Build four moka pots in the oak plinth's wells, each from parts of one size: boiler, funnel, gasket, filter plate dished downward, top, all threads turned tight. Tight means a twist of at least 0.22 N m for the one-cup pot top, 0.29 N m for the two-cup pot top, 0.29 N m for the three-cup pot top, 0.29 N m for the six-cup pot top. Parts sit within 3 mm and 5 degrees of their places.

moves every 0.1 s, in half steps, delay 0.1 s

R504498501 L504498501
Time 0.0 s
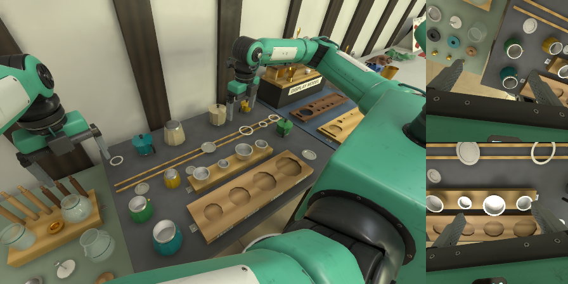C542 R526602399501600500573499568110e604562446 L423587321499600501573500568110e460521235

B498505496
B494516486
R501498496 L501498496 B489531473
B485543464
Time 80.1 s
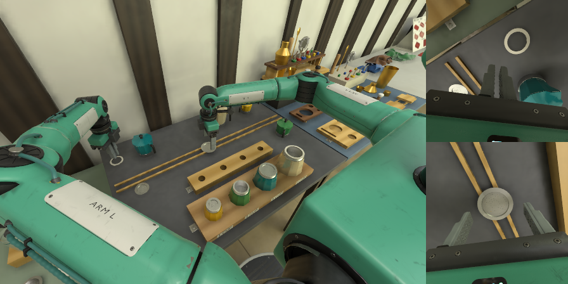C542 R496647406501600499534499406086e589583412 L402639381500600500503500600008e430562294

R502510498 L469544542502468502500e538552579
R502502498 L477542529500478502500
L489532517500488502500
L499522504
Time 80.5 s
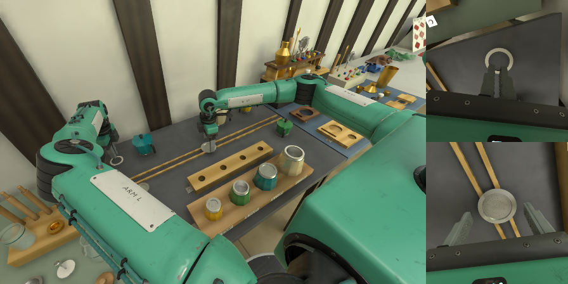C542 R496649406500600500534500406086e589584411 L396648388500600499485501599008e437572307

L502510498502500500500
L503500496
hold
hold
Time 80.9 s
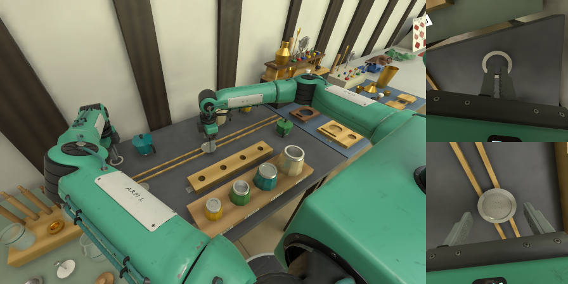C542 R496649406500600500534500406086e589583411 L396650388500600500485500599008e436572306

R502510498 L502508498
R504520499 L502518498
R504522499 L503522496
R502516500 L503516496
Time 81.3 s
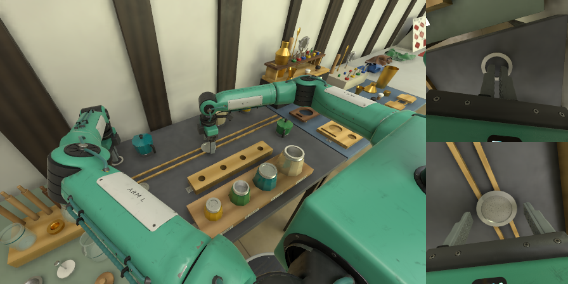C542 R496652406500600500534500406086e589585411 L396653388500600500485500599008e437574307

R502510498 L503508496
hold
L502498498
R502498500500500500476 L502498498500500500512
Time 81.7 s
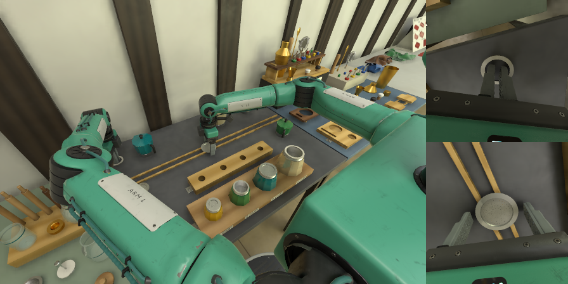C542 R496654406500600500534500406086e589586411 L396655388500600500485500599008e437576307

hold
hold
hold
R502496498 L504496499
R502484498 L504484499
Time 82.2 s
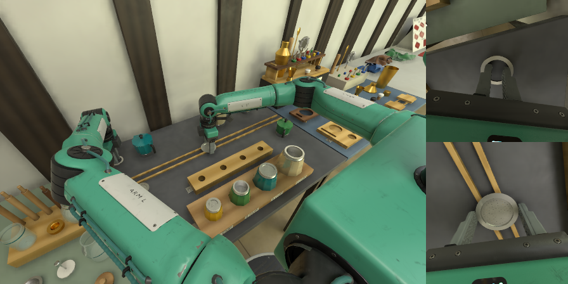C542 R496654406500600500534500406070e588586411 L396655388500600500485500599018e437576307

R505470497 L509470497
R519456493 L530456487500506502500
R539448486 L559448475500514502500e475442456
R565446474 L584450465500520500500e473436449
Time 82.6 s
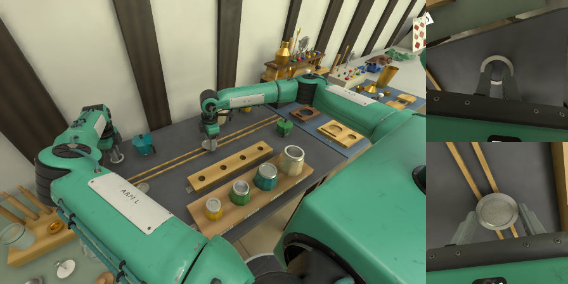C542 R498647406500600500534500406070e590583412 L400649387499600500488500599018e435571304

R584446467 L599458461500522498500
R593450464 L605466460500524498500
R595456462 L605468462500524500500
R597458460 L605472460498524500500e494464471
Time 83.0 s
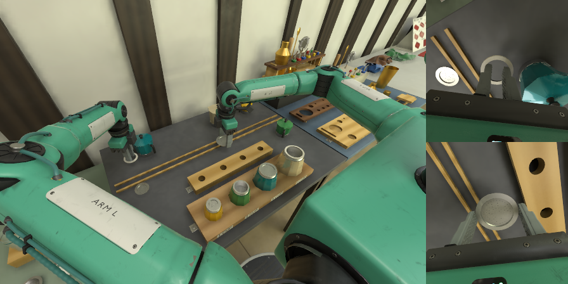C542 R518635398500600500534500406070e610577417 L423639378499600501507500600018e428557289

R599462461 L608474458498524498500e497468477
R599464461 L610474458498526498500e499474482
R599466461 L610476458498524498500e502476488
R599468459 L607478460500524500500e505476495
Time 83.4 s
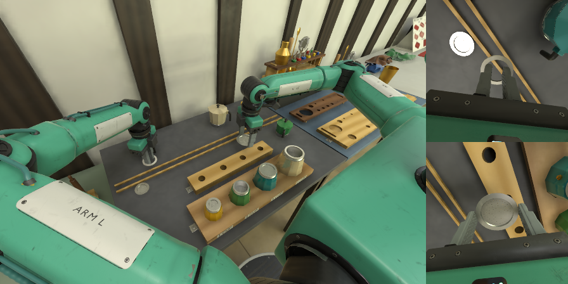C542 R536628391500600500534500406070e623574418 L443635371499600500523500597018e428551284

R599470459 L607478460500526500500e506478499
R601474459 L607480460498526498500e507480505
R603476459 L608480458498524498500
R601482459 L607482460500524500500
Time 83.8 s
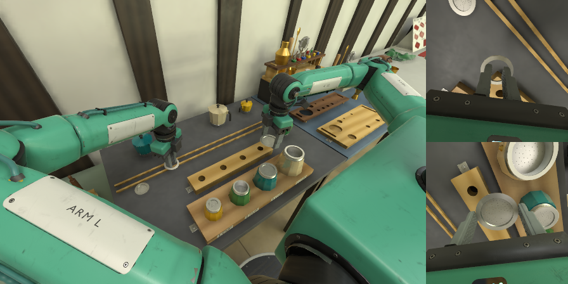C542 R558622383500600500534500406070e642571416 L466631362499600500541500591018e429545282

R597490460e589492471 L608484458500526500500
R576504467 L607484460498526498500e521482532
R552516478 L608486458498524498500e525478536
R526522490 L605488460500524498500e528480541
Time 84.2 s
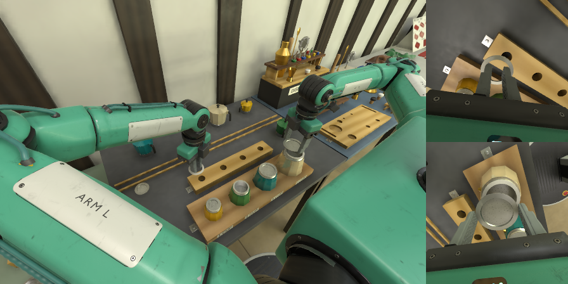C542 R577622375500600500534500406070e663570410 L492627353499600500559500581018e434539289

R509520495 L606492458500526500500e531482547
R501512496 L606494458500526500500e540484557
L605498460500524498500e543486559
L590510465498520498500
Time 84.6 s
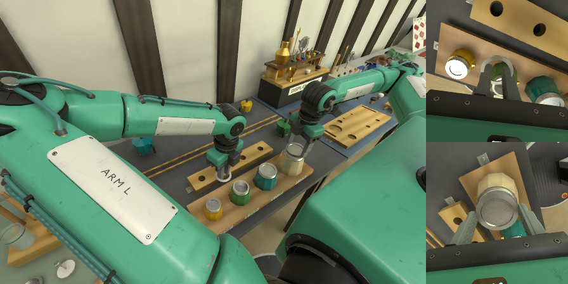C542 R578625375500600500534500406070e664572410 L515626345499600501573500568018e442535300

L569520470498516500500
L539524482500510500500
L513520494
hold
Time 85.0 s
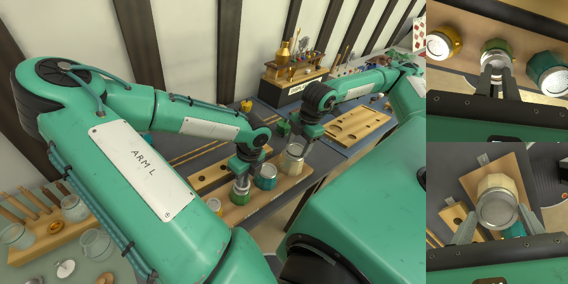C542 R578625375500600500534500406070e664572410 L525630341499600500578501562018e447536308

L498502498500500498500
hold
R500498498
hold
hold
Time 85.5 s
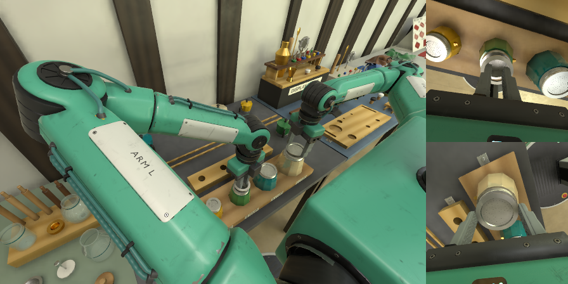C542 R578625375500600500534500406070e664572410 L524631341500600500578500562018e447537309

R497498495 L497500495
hold
hold
hold
R500504498 L500504498
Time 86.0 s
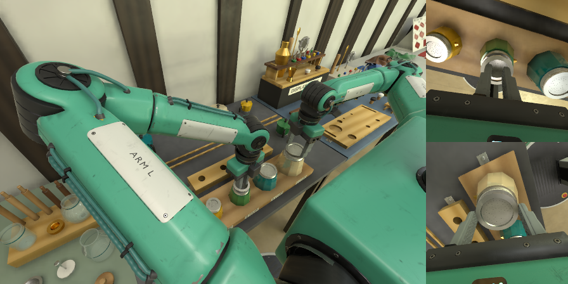C542 R578625375500600500534500406070e663572410 L524631341500600500578500562017e447537308

R500512498 L501510496
R500514498 L501512496
R500510498 L498510498
R501506496 L498506498
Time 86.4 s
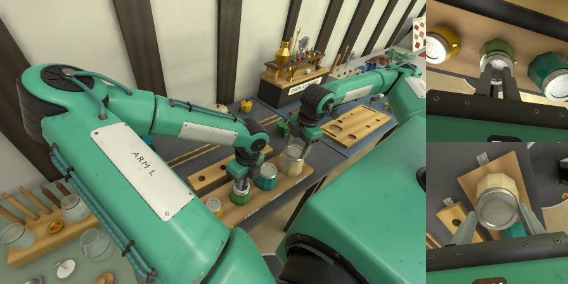C542 R578628375500600500534499406070e663573410 L524634341500600500578500562017e447539309

hold
hold
R498498498502500500510 L500498498500500500497
R498498498502500500505
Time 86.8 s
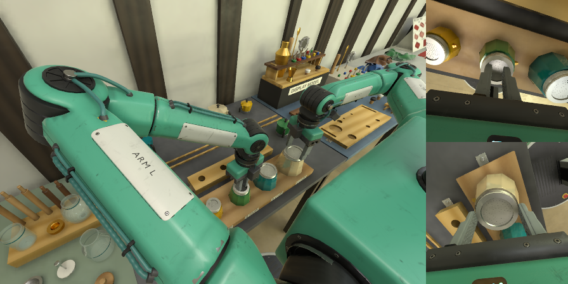C542 R578629375500600500534500406070e663573410 L524634341500600500578500562015e447539309

R500498498500500500500
R500498498
hold
hold
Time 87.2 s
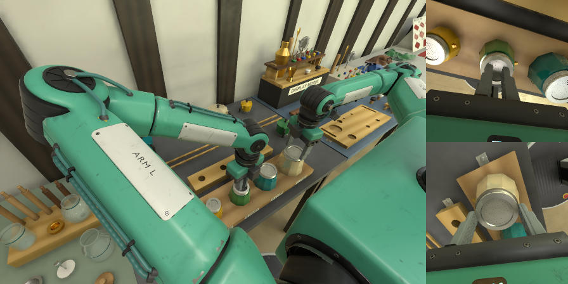C542 R578628375500600500534500406072e664573410 L524634341500600500578500562014e447539309

R498496498 L500496498
R498484498 L500484498
R498470500500500500536 L496472497500500500540
R486462514 L474466500500500500540
